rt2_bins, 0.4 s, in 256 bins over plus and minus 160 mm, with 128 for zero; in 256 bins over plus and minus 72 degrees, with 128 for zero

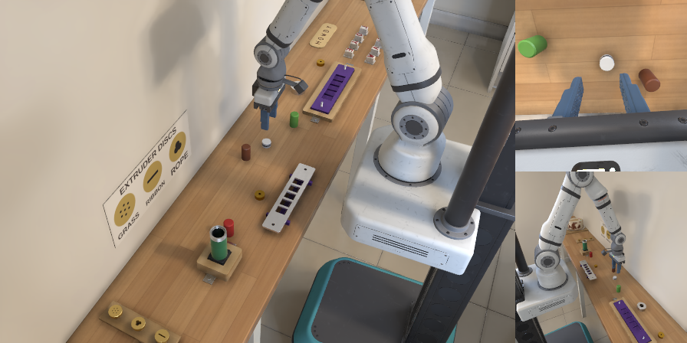R 444 -46 91, 0 0 -100, 0 100 0, 46. Base. Camera 47 1035 1102, 25 -64 -73, -92 -38 2

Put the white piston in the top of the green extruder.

0 129 133 112 128 128 128 148 128 128 128
